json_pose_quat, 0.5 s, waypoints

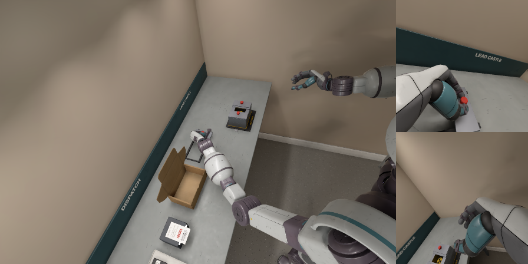R 612 -427 366, 71 45 -54, 53 -85 1, 43, tips 22 26 153, 34 90 154, 9 89 155. L 962 60 43, 38 -66 -65, -87 -50 0, 7, tips 21 -37 153, 24 -74 155, 9 -55 92. Base. Camera 136 511 1204, 57 -29 -77, -62 -77 -17
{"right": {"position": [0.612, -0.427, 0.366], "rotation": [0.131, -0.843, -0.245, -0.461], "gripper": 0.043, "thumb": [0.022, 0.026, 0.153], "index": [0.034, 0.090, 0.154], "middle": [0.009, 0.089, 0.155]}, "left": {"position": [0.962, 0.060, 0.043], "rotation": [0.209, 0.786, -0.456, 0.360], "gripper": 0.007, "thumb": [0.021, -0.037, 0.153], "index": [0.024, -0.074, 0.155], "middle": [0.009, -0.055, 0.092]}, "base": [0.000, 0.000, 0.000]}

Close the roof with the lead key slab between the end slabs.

{"left": {"position": [0.961, 0.060, 0.045], "gripper": 0.000, "thumb": [0.025, -0.072, 0.139], "index": [0.030, -0.043, 0.140], "middle": [0.009, -0.054, 0.084]}}
